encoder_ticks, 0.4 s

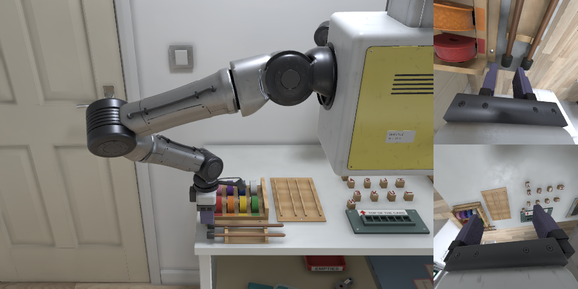R joints 75 9 -75 82 -107 100 -110, 541 32 329, 0 0 -100, 0 -100 0, 94. L joints -16 77 -39 123 42 -56 -39, 210 406 65, 0 0 -100, -100 1 0, 32. Torso joints 588. Base. Camera -732 363 824, 87 1 -49, 1 -100 -1
2899,2146,1193,2983,832,3185,798,94,1867,2923,1599,3447,2522,1411,1602,32,588,0,0,2048

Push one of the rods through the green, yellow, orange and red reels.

2899,2146,1193,2983,832,3185,798,94,1873,2893,1591,3415,2511,1413,1587,32,587,0,0,2048
